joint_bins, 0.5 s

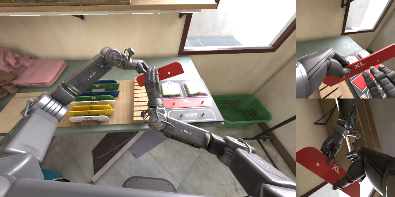R joints 37 20 -72 111 -67 -68 53, 535 9 222, 96 -21 -17, 26 48 84, 81, tips 13 -9 104, 18 88 105, 3 88 105, -11 87 103, -23 86 87. L joints 60 33 -53 88 -101 58 -127, 593 37 204, -24 -73 -64, -97 15 19, 0, tips 13 -33 105, 22 -43 106, 7 -44 105, -9 -36 47, -18 -35 43. Torso joints 718. Base. Head 4 51. Camera 130 6 582, 63 5 -78, 8 -100 0

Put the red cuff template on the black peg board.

130 134 132 126 144 140 134 224 128 134 129 128 124 129 128 125 128 128 125 128 128 126 129 128 128 128 128 128 128 128 0 128 128 128 128 128 128 128 128 128 128 128 128 128 128 128 128 128 128 128 128 128
